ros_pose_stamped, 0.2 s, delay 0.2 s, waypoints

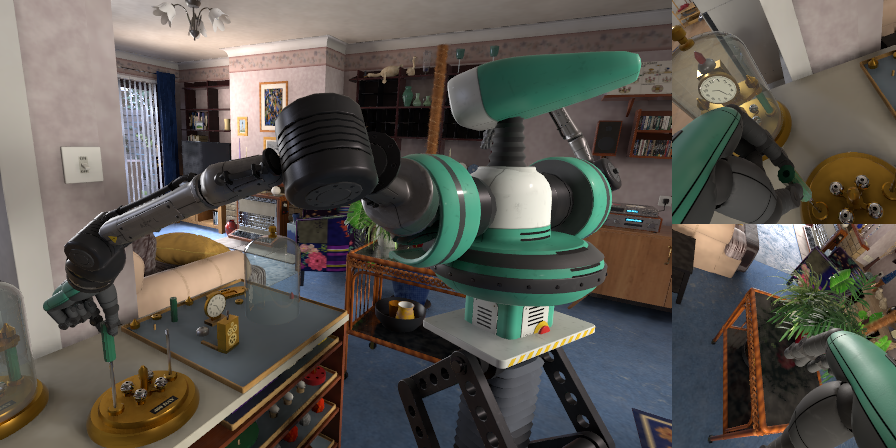R 380 -426 1332, 0 -1 -100, 100 -1 0, 96, tips 15 -12 123, 21 106 124, 4 106 125, -13 107 122, -28 104 102. L 235 697 1010, 18 -21 -96, -77 -64 -1, 4, tips 16 -32 124, 16 -58 125, 7 -45 63, -10 -43 56, -22 -42 51. Base. Camera -447 641 1332, 85 -48 -22, -48 -87 4
right_pose: {position: {x: 0.3797, y: -0.4261, z: 1.3325}, orientation: {x: 0.711, y: 0.703, z: -0.004, w: 0.004}}
right_gripper: {position: 0.0960}
right_thumb: {thumb_x: 0.0150, thumb_y: -0.0121, thumb_z: 0.1231}
right_index: {index_x: 0.0211, index_y: 0.1056, index_z: 0.1242}
right_middle: {middle_x: 0.0040, middle_y: 0.1063, middle_z: 0.1253}
right_ring: {ring_x: -0.0125, ring_y: 0.1067, ring_z: 0.1216}
right_little: {little_x: -0.0281, little_y: 0.1044, little_z: 0.1022}
left_pose: {position: {x: 0.2350, y: 0.6967, z: 1.0096}, orientation: {x: 0.896, y: -0.421, z: 0.128, w: 0.055}}
left_gripper: {position: 0.0041}
left_thumb: {thumb_x: 0.0156, thumb_y: -0.0322, thumb_z: 0.1237}
left_index: {index_x: 0.0158, index_y: -0.0576, index_z: 0.1254}
left_middle: {middle_x: 0.0066, middle_y: -0.0451, middle_z: 0.0630}
left_ring: {ring_x: -0.0104, ring_y: -0.0428, ring_z: 0.0555}
left_little: {little_x: -0.0221, little_y: -0.0420, little_z: 0.0506}
base: {forward: 0.0000, left: 0.0000, turn_left: 0.000}

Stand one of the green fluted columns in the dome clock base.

right_pose: {position: {x: 0.3801, y: -0.4263, z: 1.3325}, orientation: {x: 0.716, y: 0.698, z: -0.003, w: 0.003}}
right_thumb: {thumb_x: 0.0149, thumb_y: -0.0120, thumb_z: 0.1231}
left_pose: {position: {x: 0.2350, y: 0.6967, z: 0.9796}, orientation: {x: 0.896, y: -0.421, z: 0.128, w: 0.055}}
left_gripper: {position: 0.0000}
left_thumb: {thumb_x: 0.0164, thumb_y: -0.0461, thumb_z: 0.1200}
left_index: {index_x: 0.0180, index_y: -0.0445, index_z: 0.1206}
left_ring: {ring_x: -0.0106, ring_y: -0.0431, ring_z: 0.0552}
left_little: {little_x: -0.0214, little_y: -0.0411, little_z: 0.0512}
base: {forward: 0.0000, left: 0.0001, turn_left: 0.001}
